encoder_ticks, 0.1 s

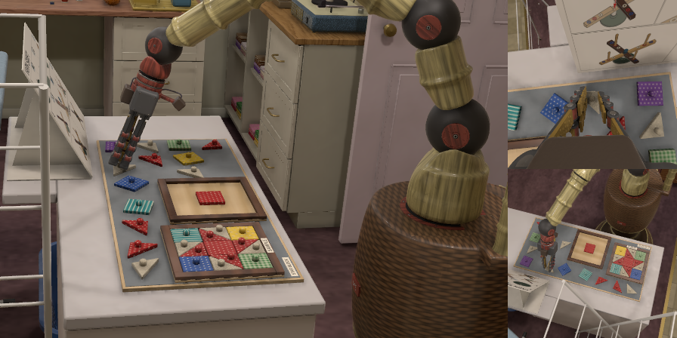R joints 23 22 34 71 14 36 -36, 720 -254 44, 32 2 -95, 4 -100 0, 24. Torso joints 182. Camera 698 1558 795, -15 -91 -39, -99 12 8
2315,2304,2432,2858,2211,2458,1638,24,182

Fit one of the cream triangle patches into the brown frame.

2315,2304,2433,2859,2212,2456,1636,8,182
